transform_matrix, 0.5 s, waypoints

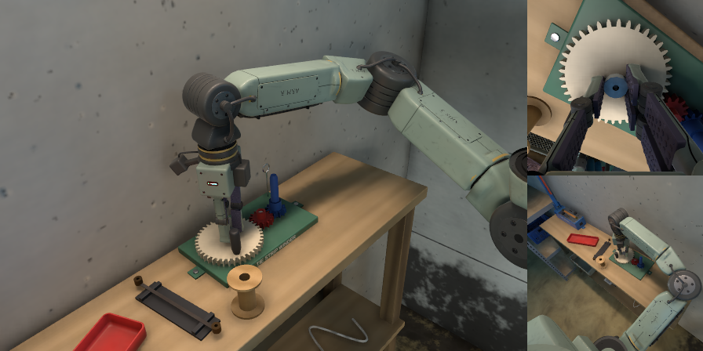R 638 295 54, 0 1 -100, 54 -84 0, 22. Camera 121 677 552, 62 -58 -53, -71 -71 -6
matrix: 0.844 0.536 0.001 0.638 0.536 -0.844 0.005 0.295 0.004 -0.004 -1.000 0.054; gripper: 0.022

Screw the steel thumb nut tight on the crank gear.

matrix: 0.274 0.962 0.004 0.637 0.962 -0.274 0.000 0.294 0.001 0.004 -1.000 0.054; gripper: 0.038
